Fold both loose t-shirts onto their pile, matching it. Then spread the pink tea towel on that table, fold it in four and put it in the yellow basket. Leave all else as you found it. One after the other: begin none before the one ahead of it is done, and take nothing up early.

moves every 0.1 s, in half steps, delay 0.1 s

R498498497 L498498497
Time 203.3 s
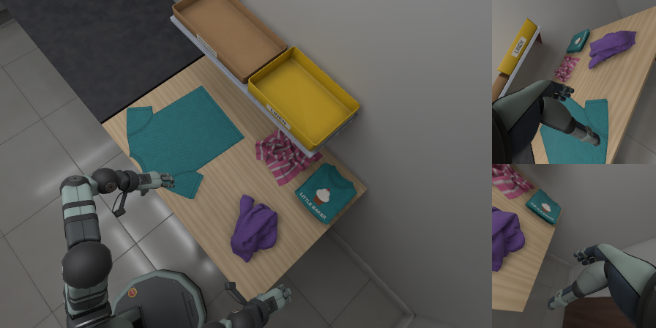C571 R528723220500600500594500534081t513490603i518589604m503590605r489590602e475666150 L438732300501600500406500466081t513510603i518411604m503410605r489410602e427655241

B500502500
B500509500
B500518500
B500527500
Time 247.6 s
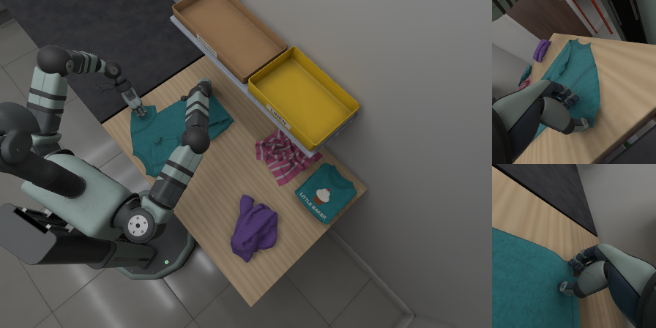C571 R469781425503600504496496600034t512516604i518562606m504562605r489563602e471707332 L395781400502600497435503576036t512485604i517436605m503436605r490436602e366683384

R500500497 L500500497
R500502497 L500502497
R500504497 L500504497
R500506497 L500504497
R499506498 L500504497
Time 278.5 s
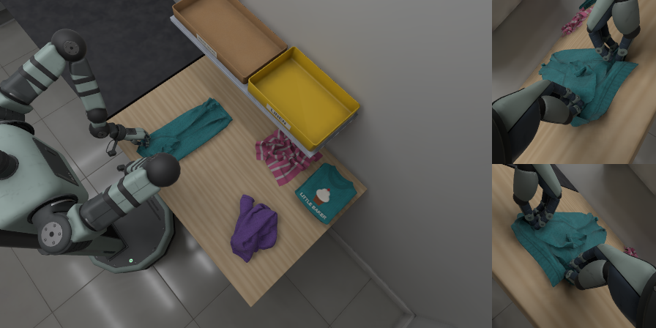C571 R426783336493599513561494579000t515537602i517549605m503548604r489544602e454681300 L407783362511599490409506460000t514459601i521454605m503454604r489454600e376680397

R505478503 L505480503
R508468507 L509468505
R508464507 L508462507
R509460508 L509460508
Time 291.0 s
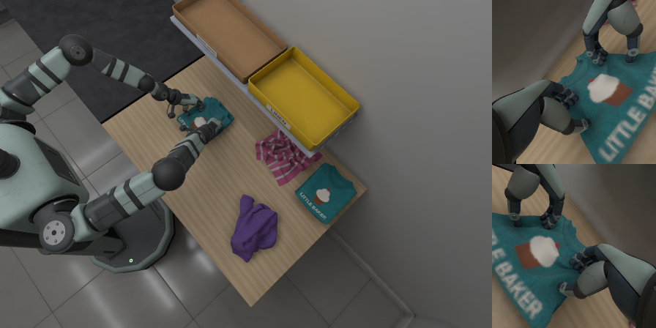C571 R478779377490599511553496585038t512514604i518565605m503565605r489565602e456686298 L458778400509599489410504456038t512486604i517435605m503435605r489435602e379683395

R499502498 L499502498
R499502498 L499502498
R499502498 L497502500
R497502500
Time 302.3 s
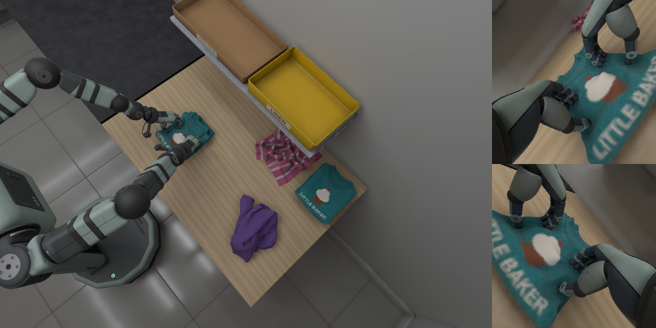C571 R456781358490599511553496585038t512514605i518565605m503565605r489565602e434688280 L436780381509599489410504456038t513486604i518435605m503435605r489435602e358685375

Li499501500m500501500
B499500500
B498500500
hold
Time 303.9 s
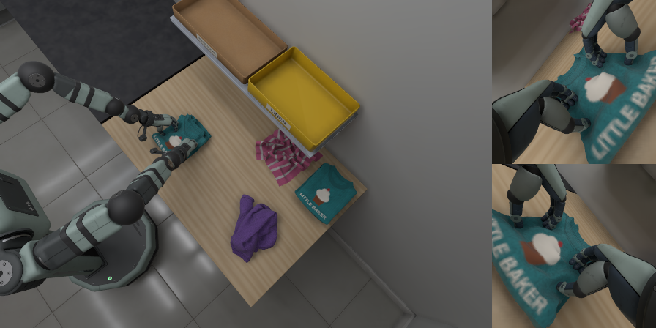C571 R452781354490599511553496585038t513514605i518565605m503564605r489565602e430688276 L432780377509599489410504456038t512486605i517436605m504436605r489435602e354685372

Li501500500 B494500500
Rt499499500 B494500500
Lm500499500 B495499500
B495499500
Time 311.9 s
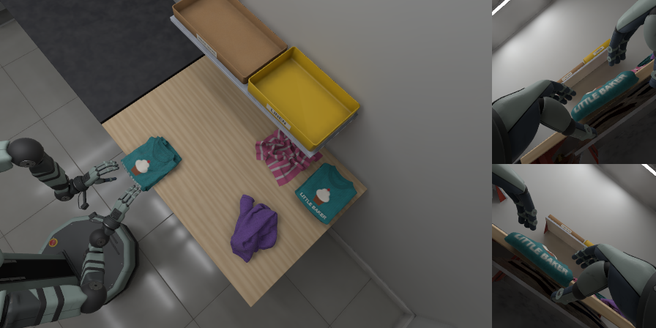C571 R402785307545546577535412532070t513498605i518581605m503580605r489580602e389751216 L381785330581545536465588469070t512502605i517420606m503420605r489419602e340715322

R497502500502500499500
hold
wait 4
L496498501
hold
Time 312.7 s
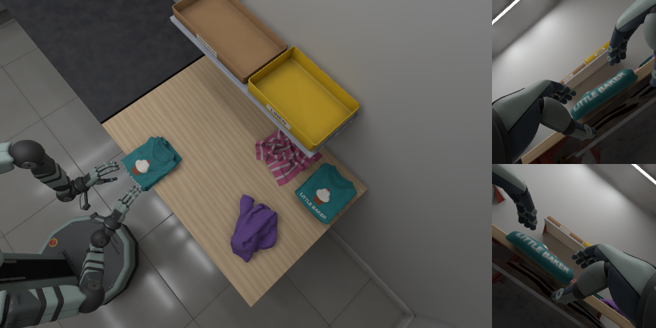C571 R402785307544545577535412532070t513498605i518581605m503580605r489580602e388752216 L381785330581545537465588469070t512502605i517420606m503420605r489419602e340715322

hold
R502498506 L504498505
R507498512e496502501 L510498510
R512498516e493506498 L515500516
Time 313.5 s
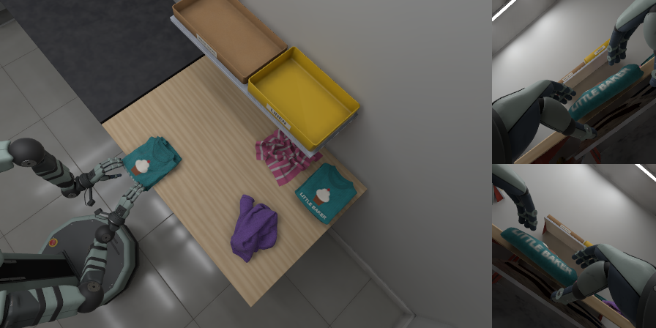C571 R407785313544545577535412532070t513498605i518581605m503580605r489580602e386753217 L386785336581545537465588469070t512502605i517420606m503420605r489419602e339715324

R523498525502500499500e496502514 L527498527
R521498524e499500518 L524498524
R519496521e501498520 L520500522
R515496516 L516498518
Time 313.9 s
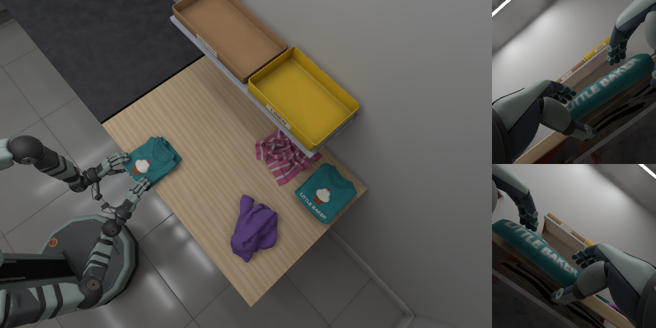C571 R413785319545545577535412531070t513498605i518581605m503580605r489580602e386754220 L393785342581545537465588469070t512502605i517420606m503420605r489419602e338714326

R510498513 L510498513499500498500
hold
hold
hold
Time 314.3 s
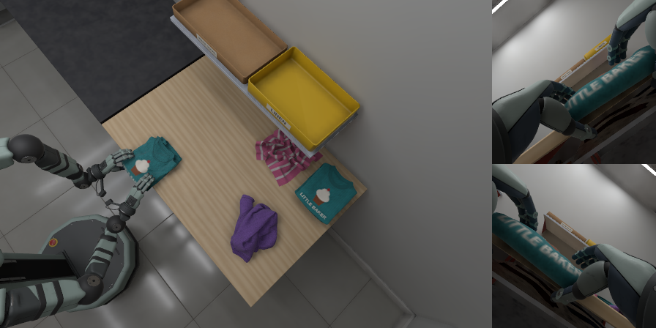C571 R414785320544545578535412531070t513498605i518581605m503580605r489580602e386753222 L394785344582545536466588468070t512502605i517420606m503420605r489419602e338715327

hold
hold
R499498498
hold
R499498498
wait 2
Rt500501500i500499500m500498500r500499500 Lt500499500i500501500m500502500r500501500
R496498498t500504500i500495500m500496500r500496500 Lt500496500i500504500m500504500r500504500
Rm500495500r500495500 L496498498m500505500r500505500
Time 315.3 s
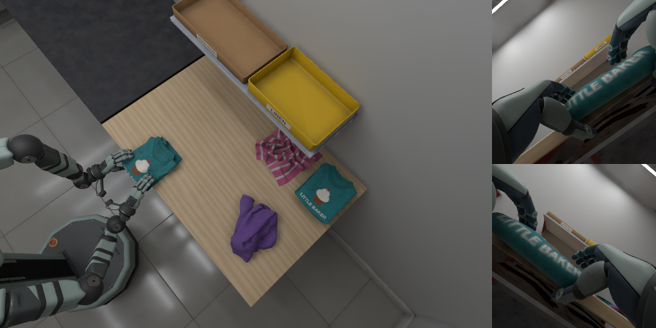C571 R414785320545545577535412531067t513499605i518579605m503579605r489579602e386753221 L394785344582545536465588468067t513501605i517421606m503421605r489420602e338715327

R496498498t500504500i500495500m500495500r500495500 Lt500496500i500504500m500505500r500505500
R496496498t500504500i500496500m500496500r500496500 L498498497t500496500i500504500m500504500r500505500
R495496497t500504500i500495500m500495500r500496500 L498498497i500504500m500505500r500505500
Rt500504500i500496500m500496500r500496500 L495498497t500496500i500504500m500504500r500504500
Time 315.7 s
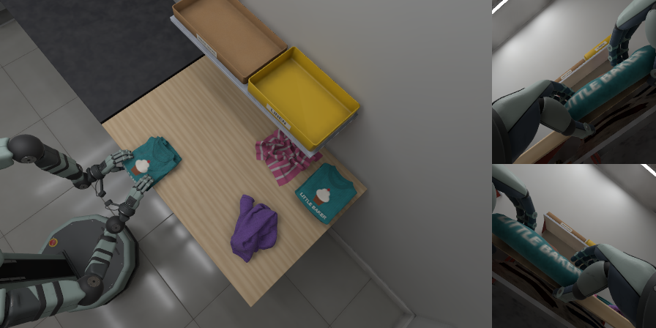C571 R414785320545545577535412531056t513504605i518573605m503573605r489573602e386753221 L394785344582545536465588468057t513496605i517426606m503427605r489427602e338715326

Rt500504500i500495500m500495500r500495500 L496496498i500504500m500505500r500504500
R496498498t500504500i500496500m500496500r500496500 L496496498t500497500i500504500m500504500r500504500
Rt500504500i500495500m500495500r500495500 Lt500497500i500504500m500505500r500505500
R496498498t500504500i500496500m500496500r500496500 L496498498t500496500i500504500m500504500r500504500
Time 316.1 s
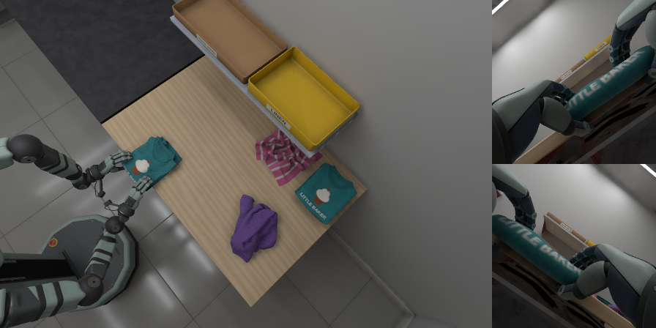C571 R413785319545545577535412531046t513509605i518567605m503567605r489568602e386753221 L393785343582545536465588468048t513493605i517431606m504433605r489432602e338714326

R496498498t500504500i500495500m500496500r500495500 L496498498t500495500i500505500m500505500r500505500
R496498495t500504500i500496500m500496500r500496500 L496498498i500505500m500504500r500504500
Rt500504500i500495500m500495500r500495500 L496498498t500495500i500505500m500504500r500505500
R496496498t500505500i500496500m500496500r500496500 L496498498t500496500i500505500m500504500r500504500
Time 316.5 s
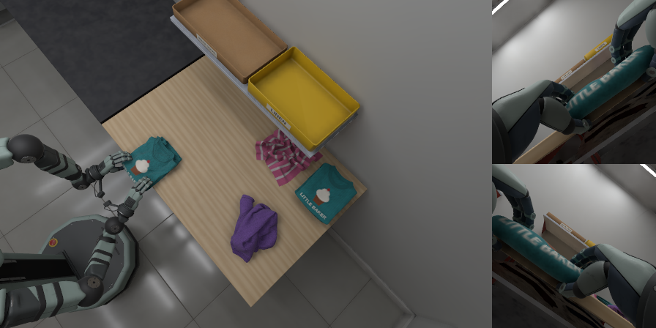C571 R413785319545545577535412531034t513514605i518561605m503561605r489561602e386753220 L393784343582545536465588468036t513487605i517438606m504439605r489438602e338714326

Rt500505500i500496500m500496500r500496500 L496498498t500494500i500505500m500505500r500505500
R496498498t500505500i500496500m500496500r500496500 L496498498i500505500r500504500
R496498498t500505500i500495500m500495500r500495500 L498498497t500495500i500505500m500505500r500504500
R495498497t500505500i500496500m500496500 L498498497t500494500i500505500m500504500r500504500
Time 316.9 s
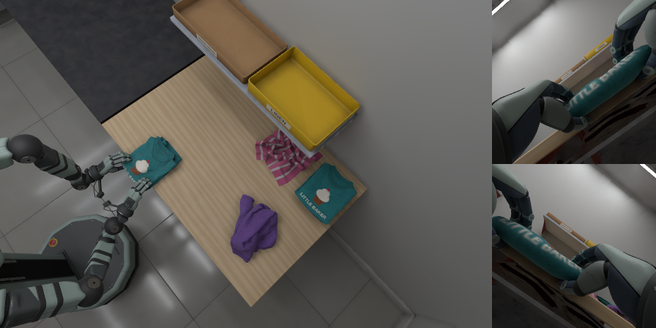C571 R413784319545545578535412531025t513519605i518556605m503557606r489557602e386753220 L393784343582545536466588468026t513482605i517443606m504443605r489443602e339714326

Rt500506500i500495500m500495500r500495500 L495496497t500494500i500505500m500505500r500505500
R498498497t500506500i500496500m500496500r500496500 Lt500494500i500505500m500505500
R498496497t500505500i500495500m500495500r500495500 L496498498t500494500i500505500m500505500r500505500
R496496498t499506500i500496500m500496500r500496500 L496498498t500494500i500505500m500505500r500504500
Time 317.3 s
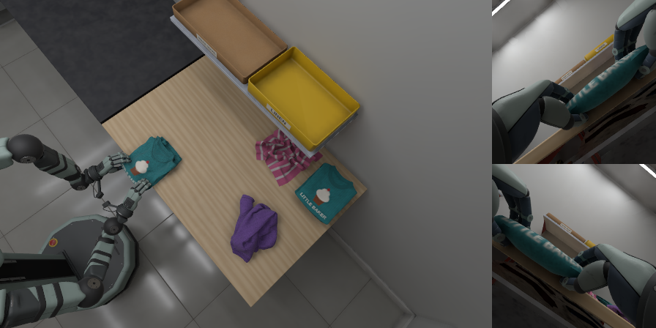C571 R412784318545545577535412531013t513525605i518551606m503552606r489552602e386753220 L392784342582545536466588468014t513475605i517448606m504448606r489448602e339713326

R496498498t500507498i500496499m500497499r500494500 Lt500494498i500505498m500503499r500505500
R496498498t501519493i499489496m500494497r500493500 L496498498t501482493i500513495m500507497r500507500
R496498498t503528487i499483493m500490496r500493499 Lt503472487i499518492m500510495r500507500
Rt503527486i499482492m501490495 Lt503472486i499519492m500510495
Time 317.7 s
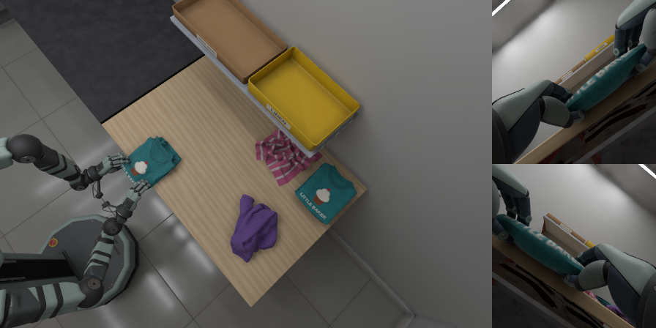C571 R412784318545545578535411531004t513532603i518548605m503549605r489546603e386753219 L392784342582545536466588468004t513468603i517452605m503451605r489454603e339713326

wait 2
Rm500490496r501497499 L497502500
Rt504526487 Lm501510496
Rr501496499 Lr501507497
hold
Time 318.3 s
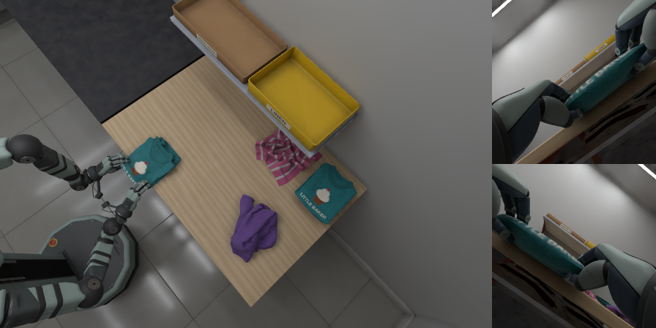C571 R412784318545545578535411531003t512533603i514548605m504549606r489546603e386753219 L392783342582545536466589468004t512468603i515451605m502451606r489456603e339713326

Rt504527486i502482492m500489495 Li501520491
Lt504473486r502506497
Rr501493497
Rt503527486 Lm501510495
hold
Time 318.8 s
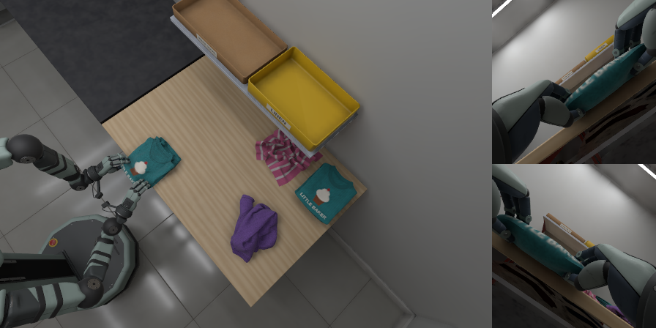C571 R412784318545545578535411531002t515532604i522547605m502548605r489544603e386753219 L392783342582545536466589468004t513468603i518452606m502452605r490456603e339713326

hold
hold
Li498520491
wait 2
R497486500497498502500 L499488498498500504500
R500470500495498507500 L500470500495500507500
R502450503492500509500r501495498 L502452503492500509500t503473486
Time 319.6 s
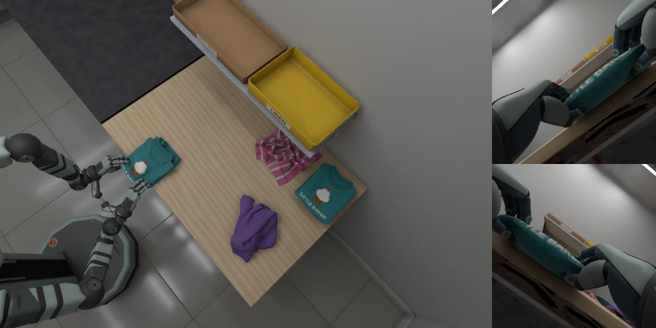C571 R412781318543547577536413533002t515532604i522547605m502548605r489541602e389751218 L392781342581547536464587467003t514468603i519452606m502453605r490458602e339709327

R504436505489500512500t502528486i494483493 L505438506490500513500
R509426508487500513500e541456478 L510426510490500513500m502509496
R514420512489498512500i495482492 L516420513489500512500
R520420515490498510500t503528485i498481491m502490495 L522422515490502510500
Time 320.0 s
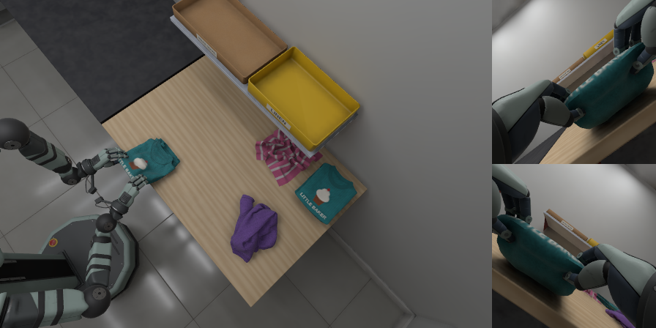C571 R415764320538558572545420541002t514533604i518548606m502547605r490539601e398741213 L395764344575558531455579459003t514468603i519452606m504453605r490459602e338690332

R525420519490500510500i498480491 L526422517490502510500
R522422515492500509500 L525422516492500509500
R520420509493500508500e527452489 L522420511493500508500
R518420501495500507500e522454483 L520420502495500507500
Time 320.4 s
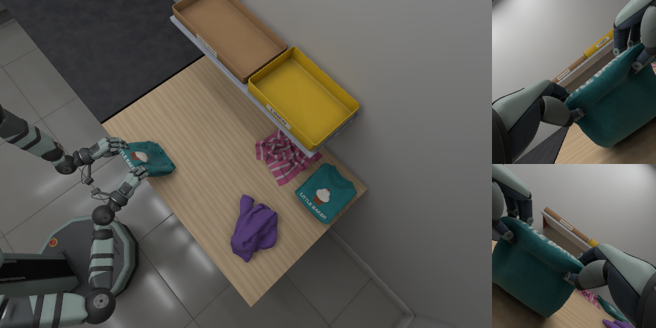C571 R420750323534564568550426545002t514532604i518547606m504547605r490539601e406730211 L400750347571565528450574455003t514468603i519452606m504453605r490459602e328673341

R518420494495500504500m500490495e521450478 L519418495497500505500
R521420488495500504500e520448477 L521418488495500504500t502472486
R522422485t503529485e516450472 L523420484497500502500e444514552
R520426477500500503500e512454470 L522424480500502503500
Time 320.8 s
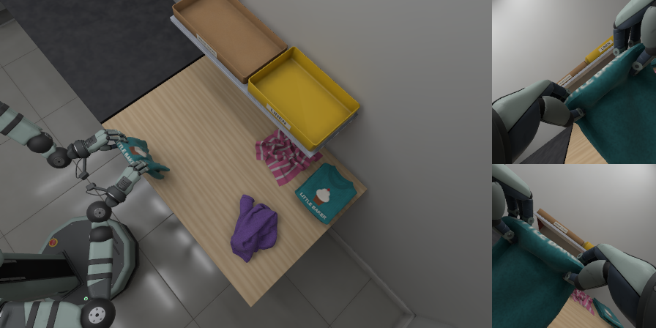C571 R425731320532567567552429547002t514532604i518547606m503547605r490539601e410719206 L405731344569568526447571453003t514468604i519452606m504453605r490459602e314672353

R516430469501500504500e507460467 L520426471502502503500m500510495
R514436463504500505500 L517432466504502502500
R510446461504500505500 L514442466504502502500
R505460465502500503500 L510456471
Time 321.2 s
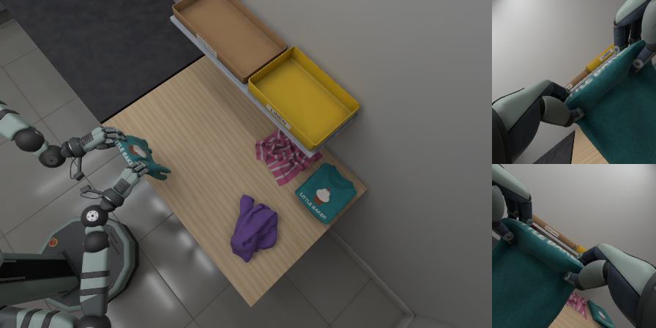C571 R428719313530567568555429545002t514532604i518547606m503547605r490539601e411711198 L409720338567569526445571455003t514468604i519452606m503453605r490459601e311679357

R503470475 L507468477501500502500
R498484488 L503484488
R498494497500500500500 L499494496
hold
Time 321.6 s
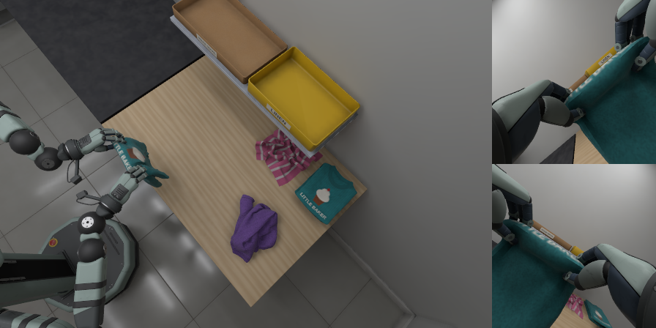C571 R429715310530567568555430545002t514532604i518547606m503547605r490539601e410708194 L410716335567570527444570456003t514468604i519452606m503453605r490459601e313682357

hold
hold
hold
hold
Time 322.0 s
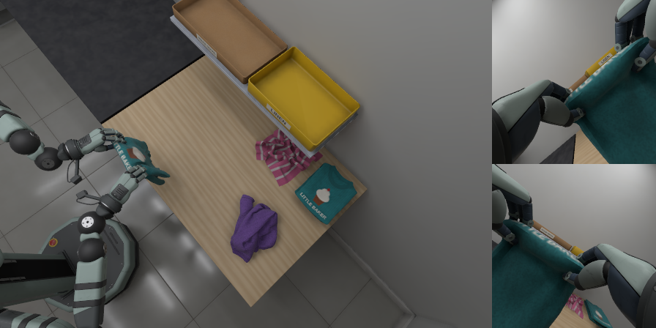C571 R429715310530567568555430545002t514532604i518547606m503547605r490539601e410708194 L410716335567569526444570456003t514468604i519452606m503453605r490459601e313682357

L496498495
hold
L496498498
hold
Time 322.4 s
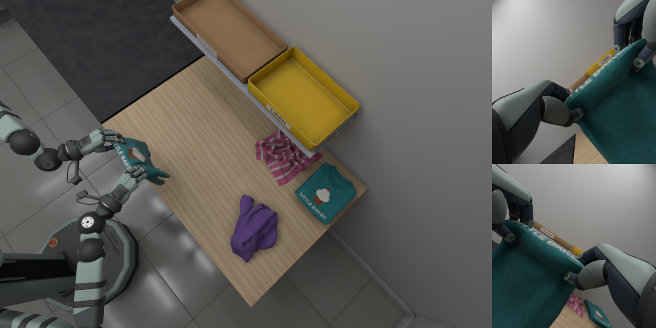C571 R429715310530567568555430545002t514532604i518547606m503547605r490539601e410708194 L410716335567569526444570456003t514468604i519452606m503453605r490459601e314682357

hold
hold
hold
hold
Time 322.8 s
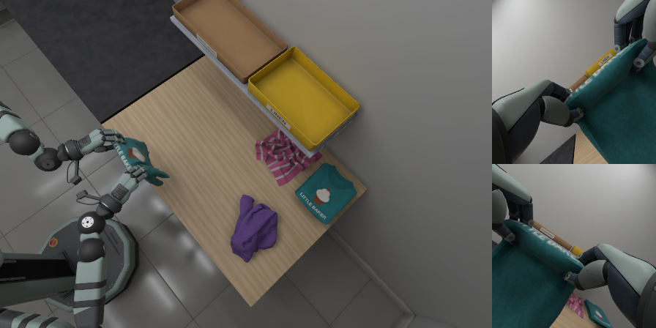C571 R428715310530567568555430545002t514532604i518547606m503547605r490539601e410708194 L410716335567569526444570456003t514468604i519452606m503453605r490459601e314682357

hold
hold
hold
hold
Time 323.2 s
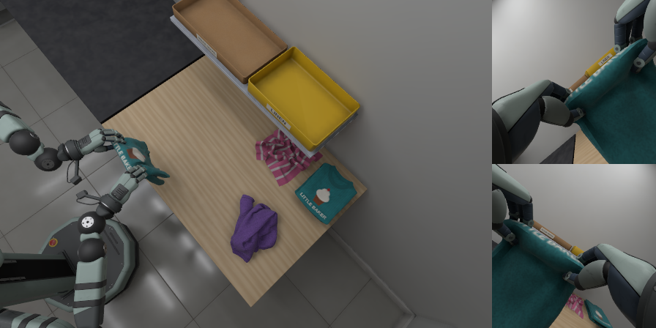C571 R428715310530567568555430545002t514532604i518547606m503547605r490539601e410708194 L410716335567569527444570456003t514468604i519452606m503453605r490459601e314682357

hold
hold
hold
hold
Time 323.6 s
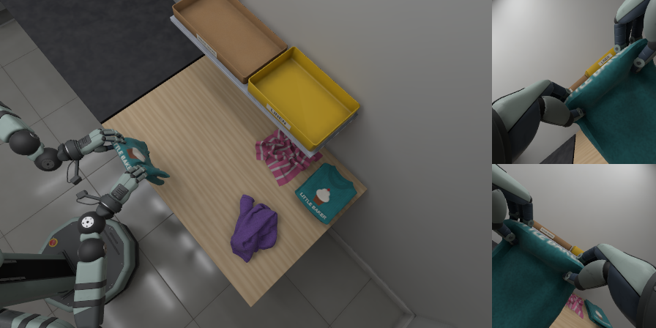C571 R428715310530567568555430545002t514532604i518547606m503547605r490539601e410708194 L410716335567569526444570456003t514468604i519452606m503453605r490459601e314682357

hold
hold
hold
hold
hold
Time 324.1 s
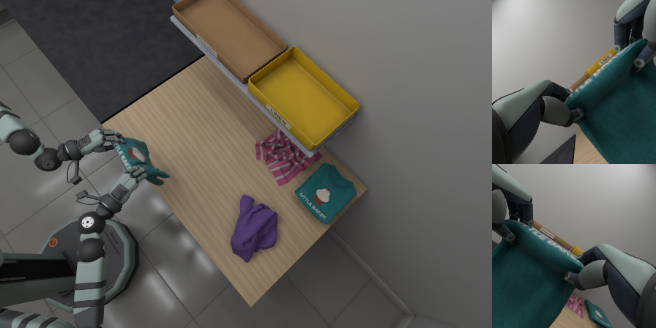C571 R428715310530567568555430545002t514532604i518547606m503547605r490539601e410708194 L410716335567569526444570456003t514468604i519452606m503453605r490459601e314682357

hold
hold
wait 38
L497496500
R497496500e501508504 Le502504496
